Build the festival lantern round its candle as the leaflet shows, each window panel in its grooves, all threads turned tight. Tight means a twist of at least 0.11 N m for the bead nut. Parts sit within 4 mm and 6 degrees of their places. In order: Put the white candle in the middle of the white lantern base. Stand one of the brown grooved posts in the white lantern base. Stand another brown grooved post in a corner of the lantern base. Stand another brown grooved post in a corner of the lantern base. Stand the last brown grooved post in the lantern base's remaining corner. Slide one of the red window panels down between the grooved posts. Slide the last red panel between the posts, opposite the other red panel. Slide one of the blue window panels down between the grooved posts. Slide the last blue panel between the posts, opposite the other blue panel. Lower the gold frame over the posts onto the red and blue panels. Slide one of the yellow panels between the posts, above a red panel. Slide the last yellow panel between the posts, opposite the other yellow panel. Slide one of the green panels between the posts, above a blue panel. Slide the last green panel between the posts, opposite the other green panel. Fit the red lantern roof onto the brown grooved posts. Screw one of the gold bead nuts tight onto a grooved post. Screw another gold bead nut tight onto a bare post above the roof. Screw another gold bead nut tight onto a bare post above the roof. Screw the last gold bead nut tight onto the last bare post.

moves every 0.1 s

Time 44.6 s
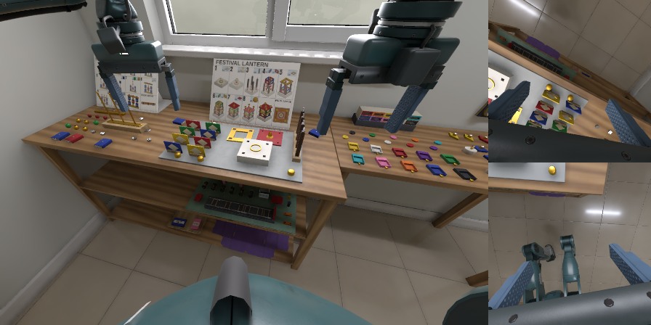C542 R548538313500600501600500506110e611496273 L445544346500600501400500494110e404501284 E497542

hold
E509500
E533500
E566500
E598501
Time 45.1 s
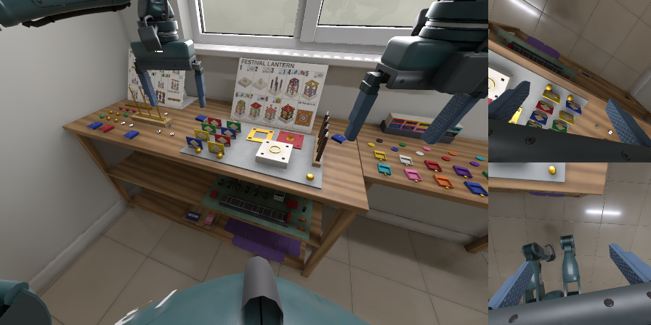C541 R561537309500600501600500495110e618495262 L462543353500600501400500505110e414500296 E504542

E621501
E630501
E624501
E602501
E569500
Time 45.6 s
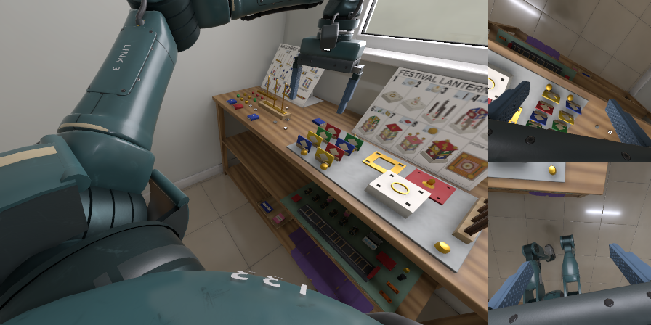C542 R591539256500600501575500434110e607497184 L542545353501600501425500567110e469502338 E544542

hold
hold
hold
hold
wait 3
R500497500 L500497500
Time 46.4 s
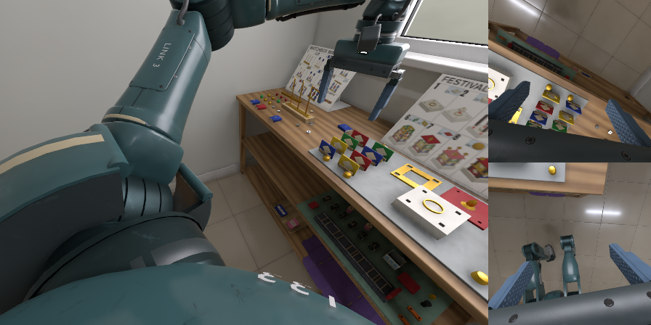C542 R594539246500600501566500425110e601497172 L557545347501600501434500575110e483502341 E548542

R500491500e500491500 L500491500e500491500
R500483500e500482500 L500483500e500482500
R500477500e500478500 L500477500e500478500
R500474500e499478501 L500474500e501478499
R500477500e500479500 L500477500e501479499
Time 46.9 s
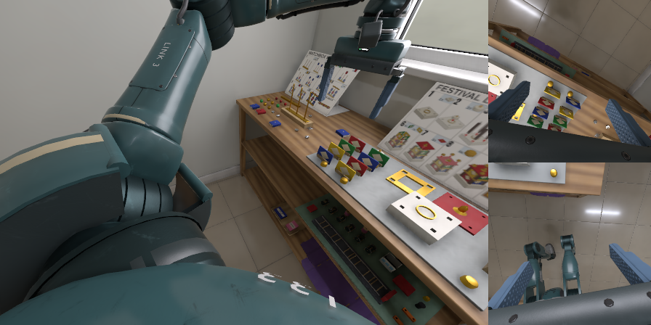C542 R600534246500600501567500426110e608493172 L561539347501600501433500574110e488498340 E548542

R500479500e500480500 L500479500e500479500
R500481500e500480500 L500481500e500480500
R500484500e501481500 L500484500e500481501
R500491500e501486499 L500491500e499486502
L500498500
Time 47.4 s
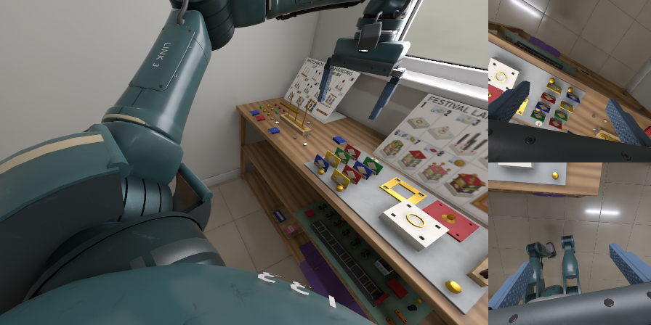C541 R596537245500600501566500425110e603495171 L559542346501600501434500575110e485500341 E548542

hold
R500500500
hold
hold
B501500497
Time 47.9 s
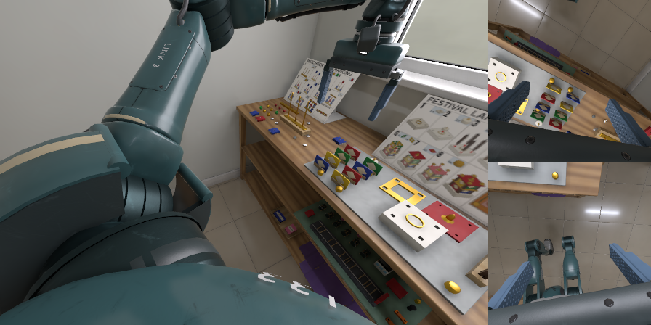C542 R594538240500600501567500425110e601496166 L556543342501600501434500575110e482501335 E548542

B504501489
B508503478
B512504466
B515504456
B519505447
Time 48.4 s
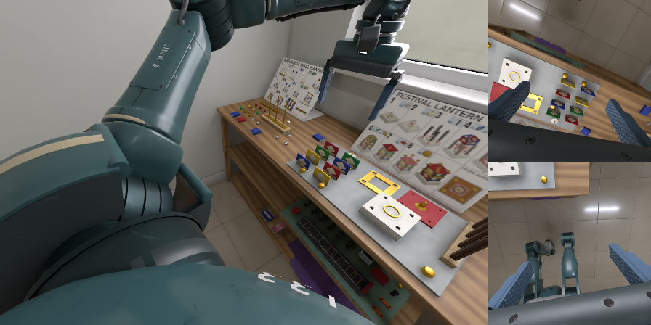C542 R600537245500600501566500425110e607495172 L564543347501600501435500576110e487501340 E548542

B522506440
B524506433
B525506428
B526506425
B527507423
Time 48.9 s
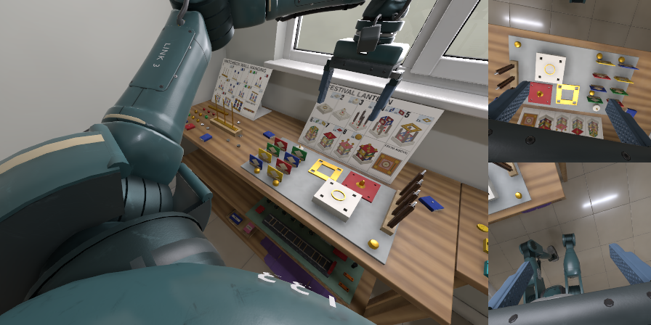C542 R596540244500600501564500424110e602498171 L562546346501600500436500577110e483503340 E548542

B528507423
B527507424
B526506427
B524506432
B522505437
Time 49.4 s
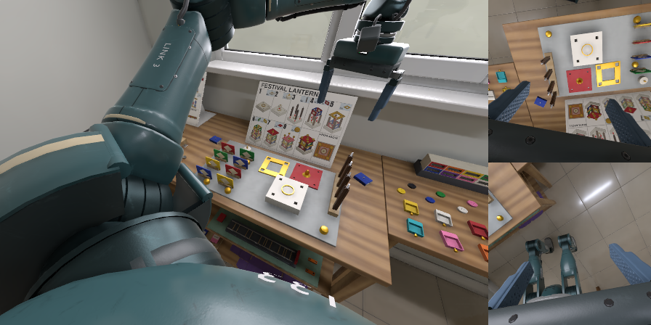C541 R595537245500600501566500425110e602495171 L558543347500600500434500575110e484500341 E548542

B519505445
B516504454
B513504464
B509503475
B505502485
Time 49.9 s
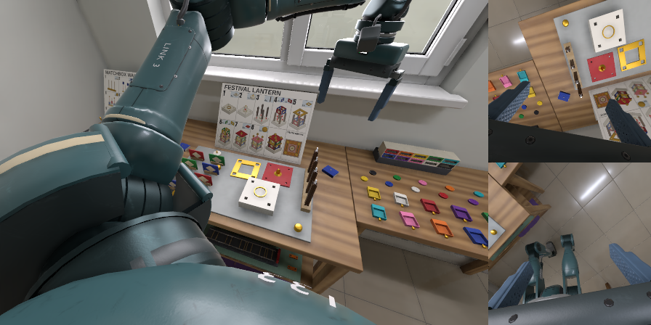C542 R596539246500600501566500425110e603497172 L558545347500600500434500575110e484502341 E548542

hold
hold
hold
hold
hold
L495503504500495500500
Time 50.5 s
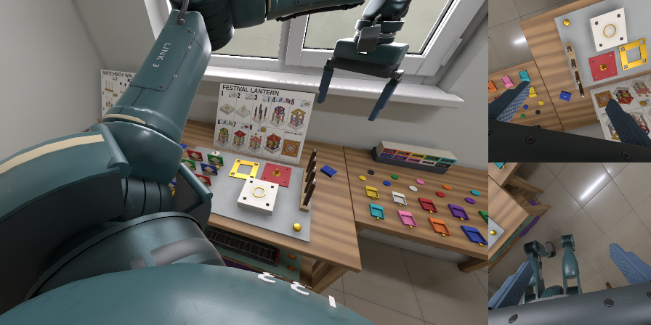C541 R593541246500600501567500426110e600499172 L554547347501600501433500575110e480504340 E548542

L487508508500488500460
L476515516500477500460
L467521522500467500460
L460525526500460500460
L457527528500457500463e459511507
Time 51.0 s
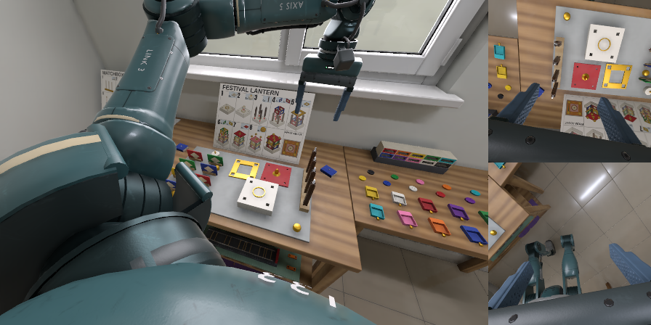C541 R593541246500600501567500426110e600499172 L540556357501600501406500534080e466508345 E548542

L456529529500456500500e459512505
L456530529500456500500e461515504
L456530529500456500500e463523504
L456529529500456500500e464528503
L456530529500455500500e468527501
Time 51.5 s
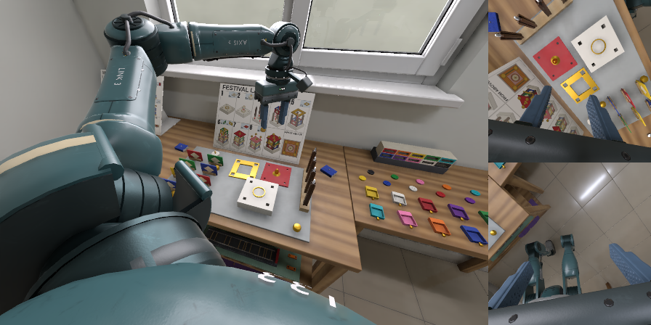C541 R593541246500600501567500426110e600499172 L518571371501600501408501460052e444519347 E548542

L456530529500455500500e469527498
L457529530500456500500
L456530530500456500500
L456530530500456500500
L456530529500456500500
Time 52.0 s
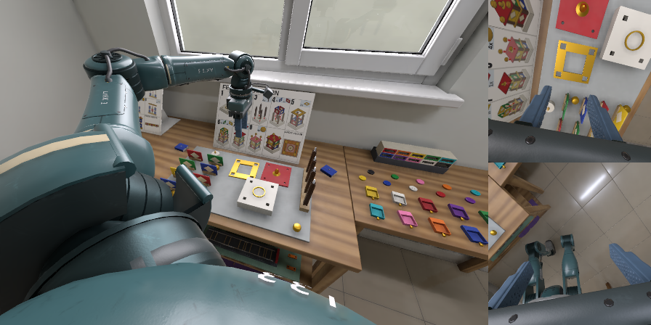C541 R593541246500600501567500426110e600499172 L493587387501600500470501405052e429531345 E548542

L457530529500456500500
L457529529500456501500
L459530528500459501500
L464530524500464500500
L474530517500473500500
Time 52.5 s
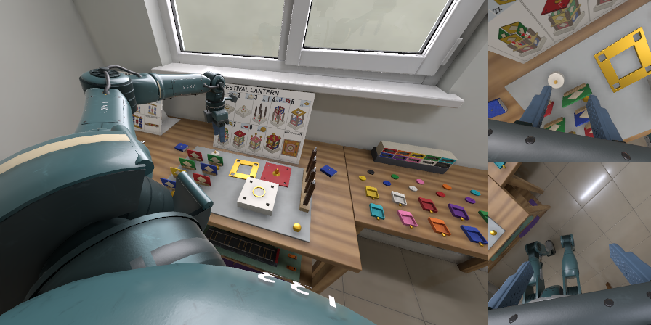C541 R593541246500600501567500426110e600499172 L468606404501600500555499416052e425538343 E548542

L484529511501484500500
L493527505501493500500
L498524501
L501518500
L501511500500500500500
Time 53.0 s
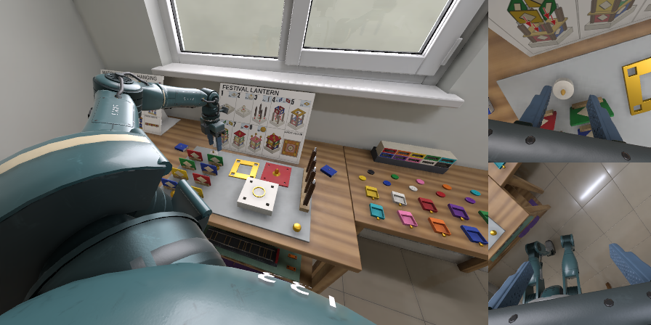C541 R593541246500600501567500426110e600499172 L463619407501600500567500426052e428540345 E548542

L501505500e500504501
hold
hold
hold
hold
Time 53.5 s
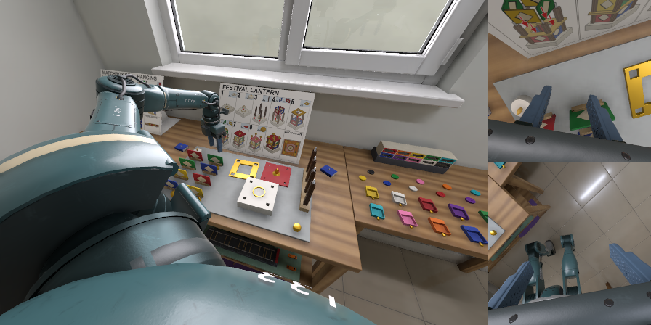C541 R593541246500600501567500426110e600499172 L464620407501600500567500426052e428541345 E548542

hold
L489500502500498500500
L477500504500495500500
L460500508500491500500
L449500511500489500500
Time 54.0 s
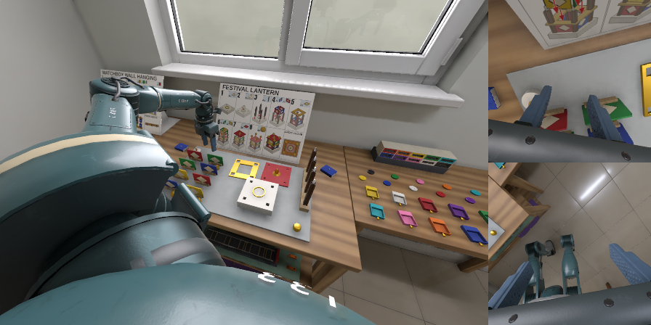C541 R593541246500600501567500426110e600499172 L454620409501600500572500431052e424542343 E548542

L456500509500491500500
L470500506500494500500
L485500503500496500500
hold
L500500500500500501500
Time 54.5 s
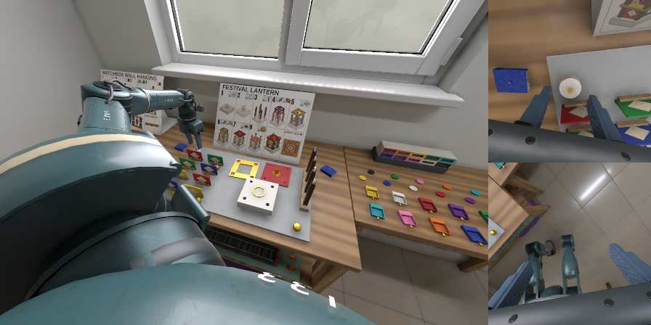C541 R593541246500600501567500426110e600499172 L440620411501600500579499439052e422543342 E548542

hold
hold
L501504500
L501509500
L500516499
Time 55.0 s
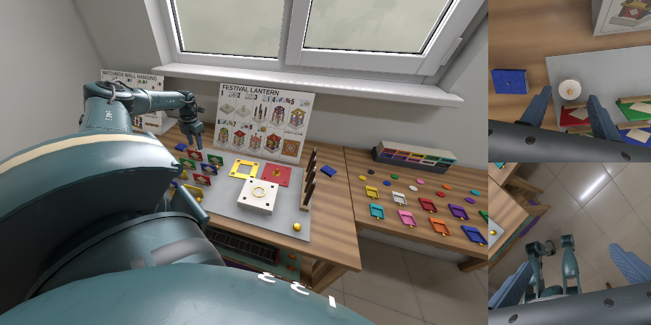C541 R593541246500600501567500426110e600499172 L440622411500600500579500439052e423543342 E548542

L500521499
L500517500
L500510500500500500460
L499504500500500500460
L500502500500500500460
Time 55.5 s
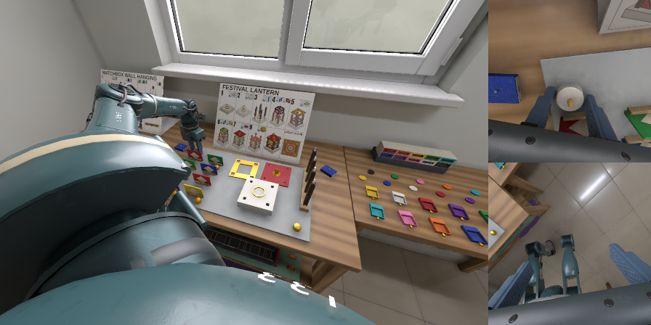C541 R593541246500600501567500426110e600499172 L440630411500600500579500439039e425545344 E548542

L501501500500500500461
hold
hold
L501496500
L501489500
L501478499
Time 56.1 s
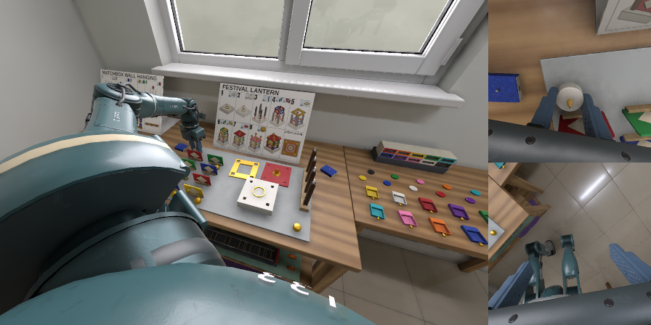C541 R593541246500600501567500426110e600499172 L440627411500600500579500439035e424544343 E548542

L504469496
L513465488
L523466478
L534473468
L542482461
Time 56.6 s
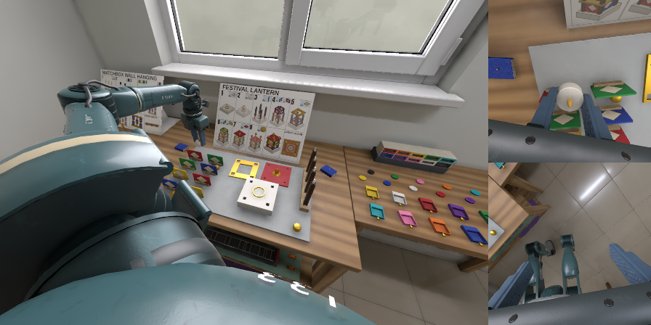C541 R593540246500600501567500426110e600499172 L450611402500600501579500439035e414543337 E548542

L546492457
L547498456499501500500
L547501455
L547501455
L547501455
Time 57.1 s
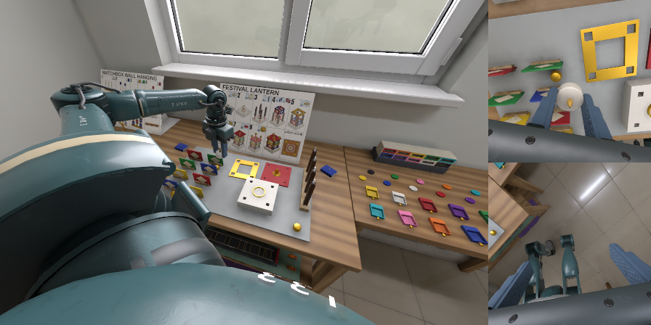C541 R593541246500600501567500426110e600499172 L475608379500600501579501438035e414543336 E548542

L547502456
L547505455
L546509456e530492518
L544516458e536493519
L539522463e537496517
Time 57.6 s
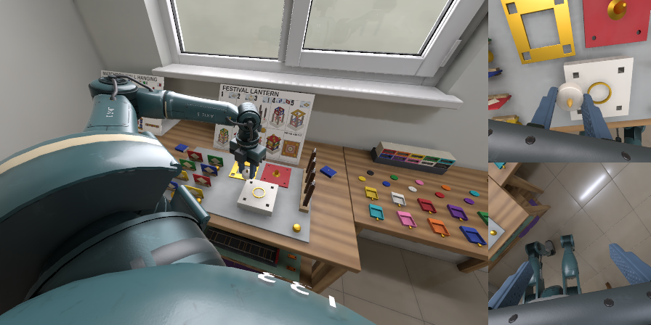C541 R593541246500600501567500426110e600499172 L498612357500600501579500438035e428541345 E548542

L528521473
L517513484
L507507492
L502502498
hold
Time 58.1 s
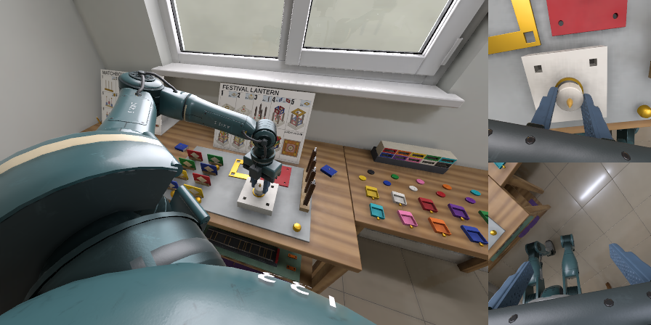C541 R593540246500600501567500426110e600499172 L509619347500600500579500438035e438540349 E548542

hold
L500501500
L499503500499500502500
L499505500498500502500
L499505500
L499505500
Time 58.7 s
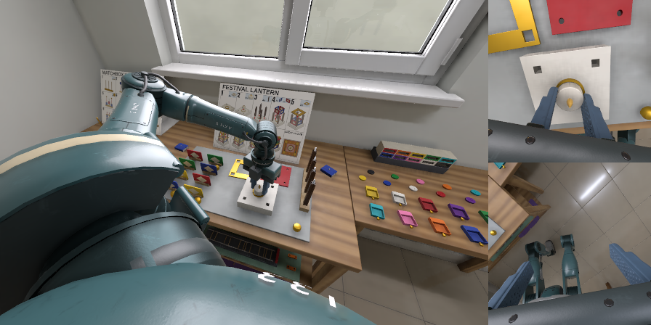C541 R593540246500600501567500426110e600499172 L509621347499600498579500438035e439541349 E548542

L500505500
L500504500
hold
L500500500
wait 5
L500500500500500500513
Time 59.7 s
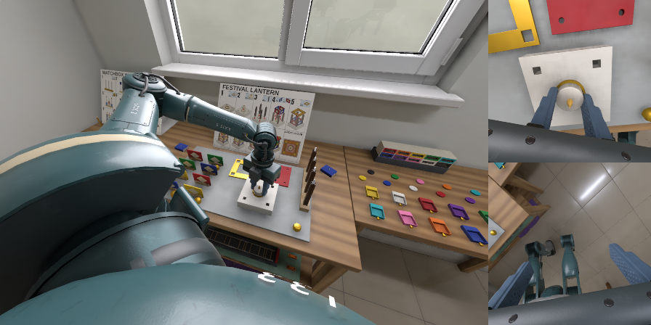C541 R593540246500600501567500426110e600499172 L509621347499600498579500438035e439541350 E548542

hold
hold
hold
hold
hold
L500495500
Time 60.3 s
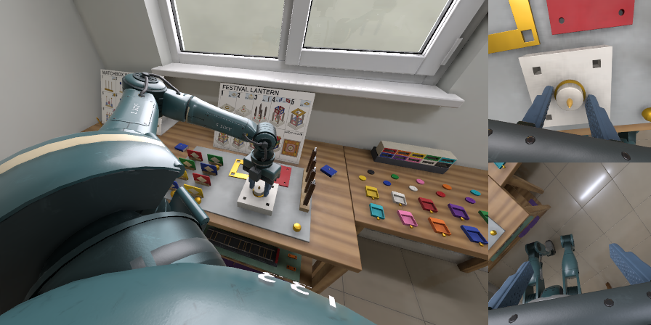C541 R593540246500600501567500426110e600499172 L509621347499600498579500438048e439541350 E548542

L500489500
L502478499
L505469499500499500500
L515464497500496501500
L527461493500493500482
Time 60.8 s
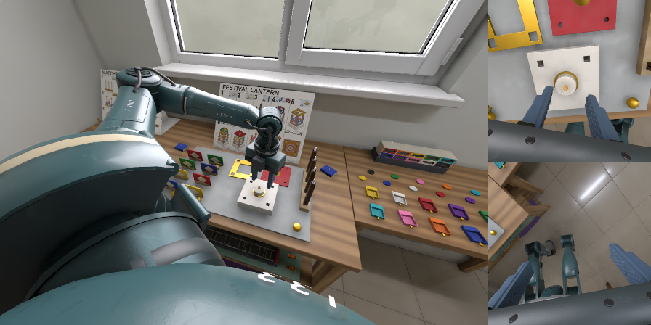C541 R593540246500600501567500426110e600499172 L511610347499600498580500440048e440538350 E548542

L540463490501490500500
L548467488501487500500e548479506
L552476487501486500500
L551485487501487499500
L543494489500489499500
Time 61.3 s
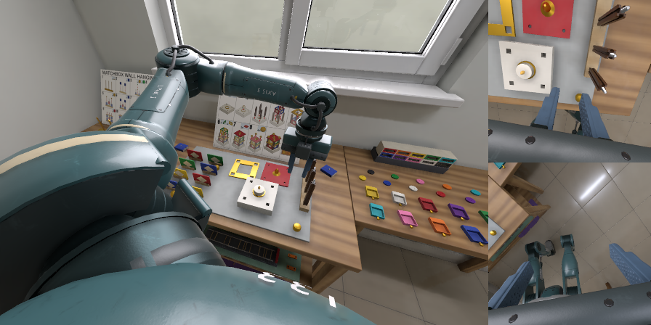C541 R593540246500600501567500426110e600499172 L535593341499600500591501458030e464529352 E548542

L533499492500491499500
L519502495500495499500
L508505498500498499500
L502512500
L500516500
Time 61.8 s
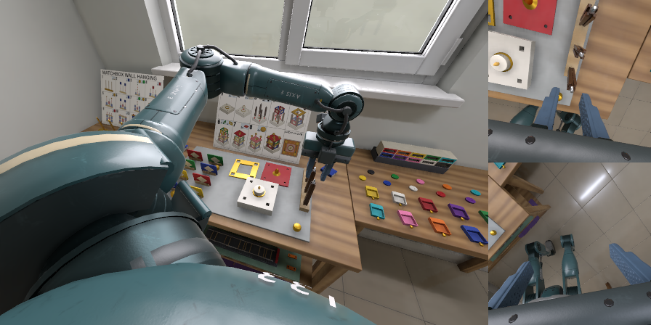C541 R593540246500600501567500426110e600499172 L547594338500600500595500469030e474529351 E548542

L500511500
hold
hold
L501501500501500500500
L501505500
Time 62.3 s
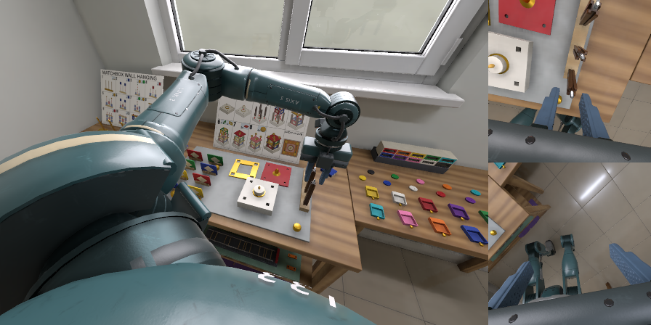C541 R593540246500600501567500426110e600499172 L548598338501600500595500469030e475531351 E548542

L502513500
L502520500
L501526500
L501528500
L500521500
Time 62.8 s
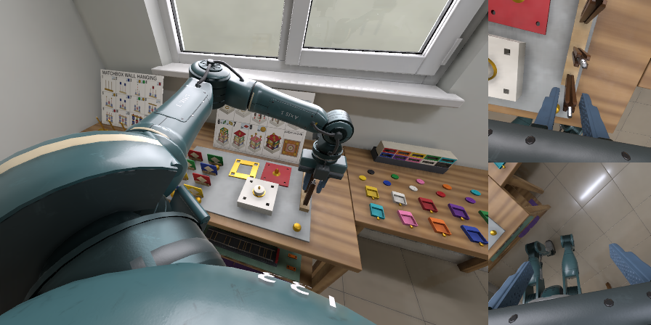C541 R593540246500600501567500426110e600499172 L548609338500600501595500469030e477536351 E548542

L500510500
L500503500
L500501500
hold
L500500500500500500470
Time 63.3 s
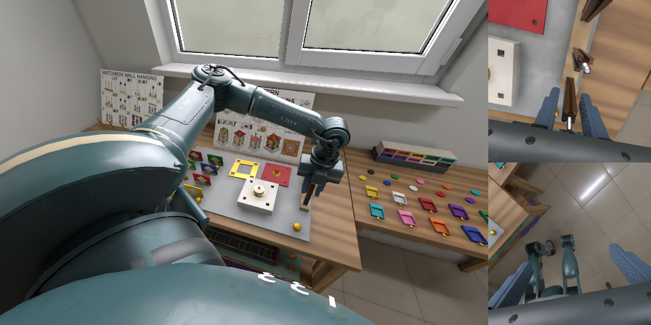C541 R593540246500600501567500426110e600499172 L548612338500600501595500469030e477537351 E548542

hold
L500501500
hold
hold
hold
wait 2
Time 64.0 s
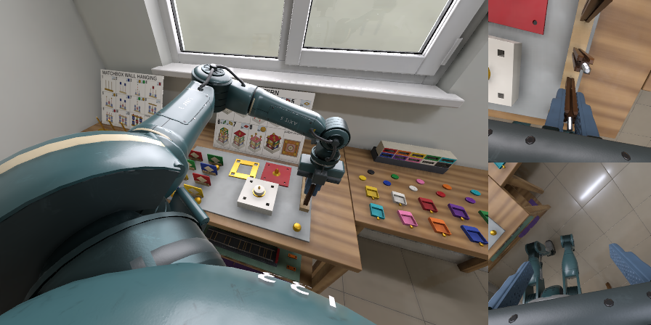C541 R593540246500600501567500426110e600499172 L548612338500600501595500469013e477537351 E548542

L500493500e499494500
L500484500e499488499
L498471501e496484499
L494463500e489485500
L482468501
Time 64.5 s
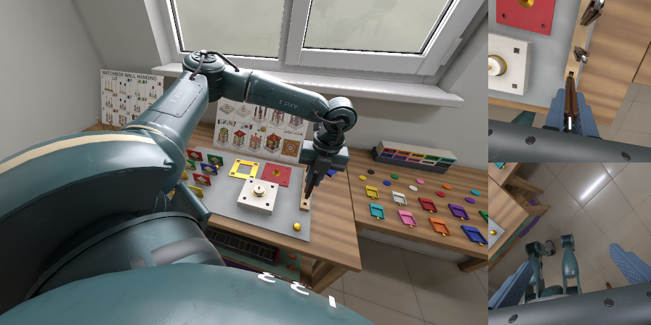C541 R593540246500600501567500426110e600499172 L547600338501600501595499469013e474531351 E548542

L468480502
L454490504
L444496504
L438499504500500501500
L437500504
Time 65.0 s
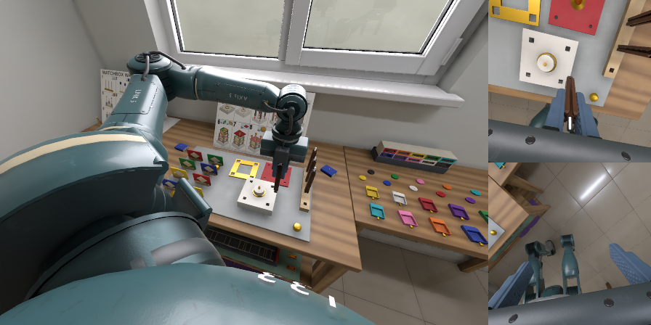C541 R593540246500600501567500426110e600499172 L518594339501600501595499469013e447532351 E548542

L441501503
L448501503
L462503503
L476507502
L489514501
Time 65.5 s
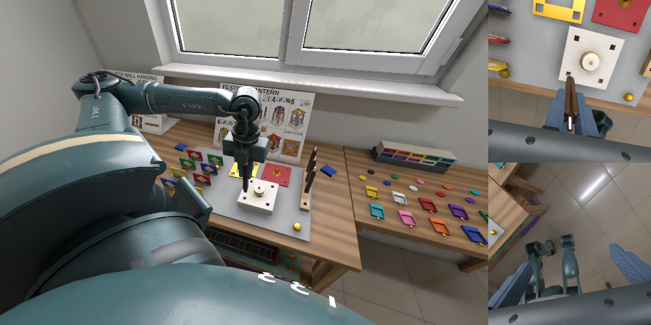C541 R593540246500600501567500426110e600499172 L497596340501600501595500469013e422539342 E548542

L497519500
L500513500
hold
L500500500
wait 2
L500502500
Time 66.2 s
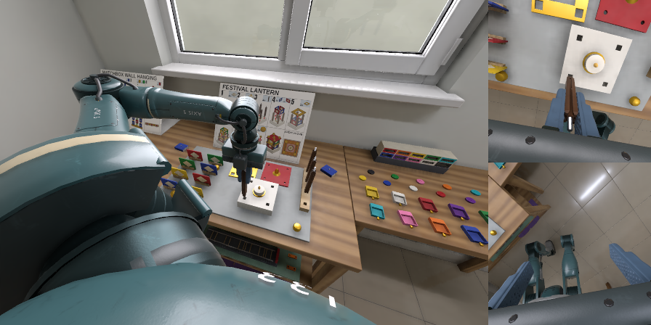C541 R593540246500600501567500426110e600499172 L496601340500600501595500469013e422540342 E548542

L500504500
L500506500
L501506500
L500505500
L500505500
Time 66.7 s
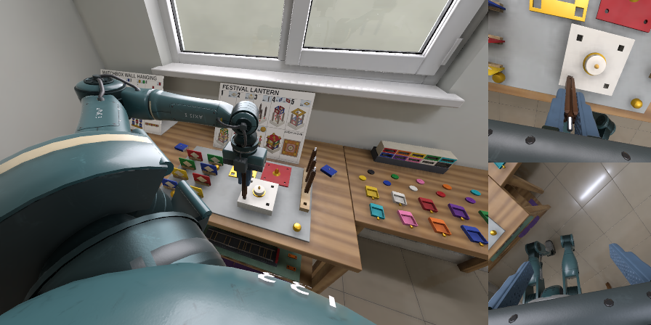C541 R593540246500600501567500426110e600499172 L496604341500600501595500469013e422540342 E548542

L500505499
L500505500
L500505500
L500505500
L500505500500500500500
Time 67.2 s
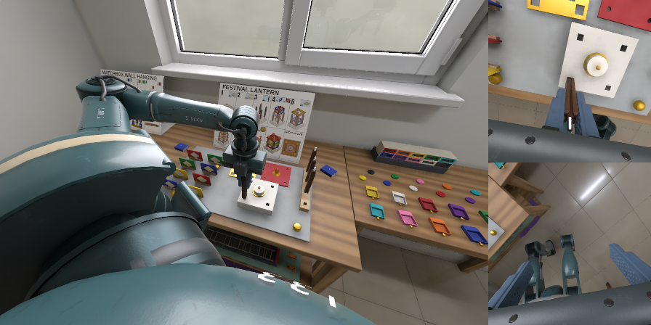C541 R593540246500600501567500426110e600499172 L496607340500600501595500469013e422541342 E548542

L500505500
hold
hold
hold
L500501500
L500502500
hold
hold
L500500500
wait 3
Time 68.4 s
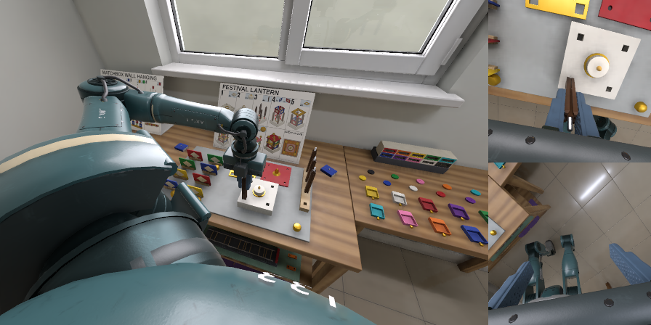C541 R593540246500600501567500426110e600499172 L497608340500600500595500469013e423541342 E548542

L500500500500500500514
hold
hold
hold
hold
hold
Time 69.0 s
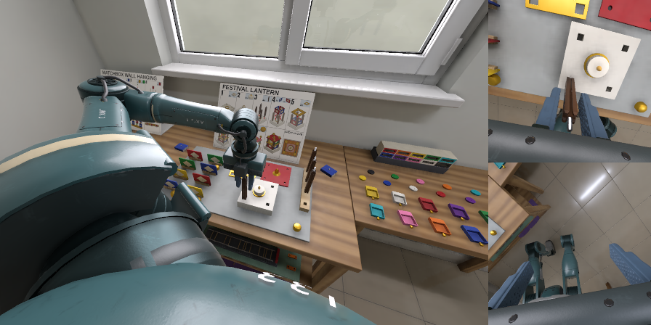C541 R593540246500600501567500426110e600499172 L497608340500600500595500469027e423541342 E548542

L500494500
L500486500
L500471500
L500459501
L502460501
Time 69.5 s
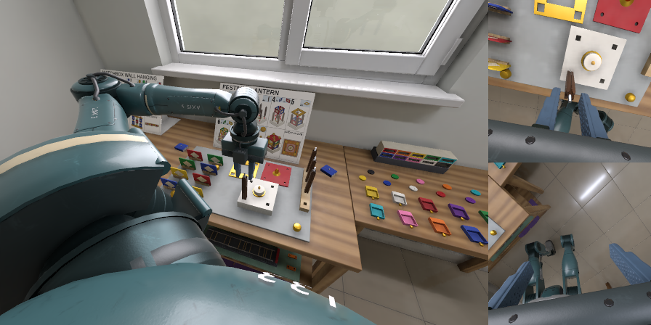C541 R593540246500600501567500426110e600499172 L497594340500600501595500469027e421540341 E548542

L506467501
L517480503
L530492506500500500503
L545498509e545483518
L555500510
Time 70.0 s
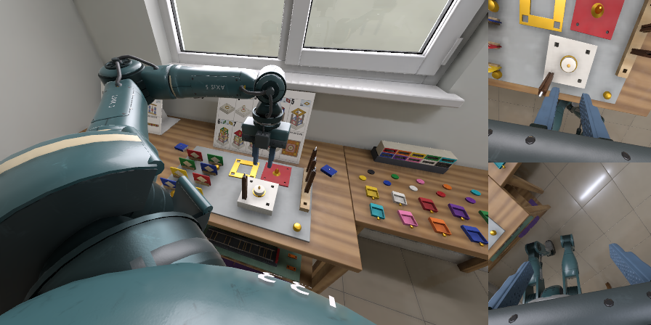C541 R593540246500600501567500426110e600499172 L513586344500600500595500469030e435534347 E548542

L559500510500500500500
L560501510
L560502511
L558503511
L549508509
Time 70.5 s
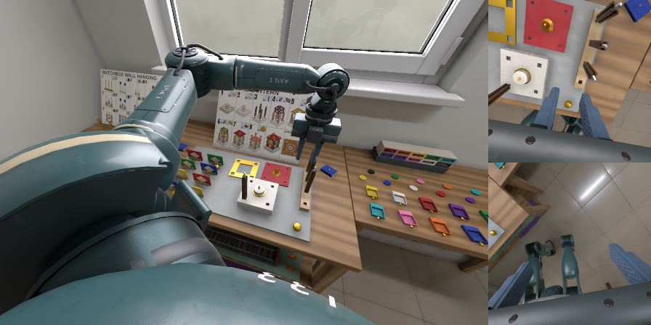C541 R593540246500600501567500426110e600499172 L542587349499600500595501469030e467529352 E548542

L538515507
L522520505
L509522502500500499500e509505499
L502518501e503503500
L500511501e499505501
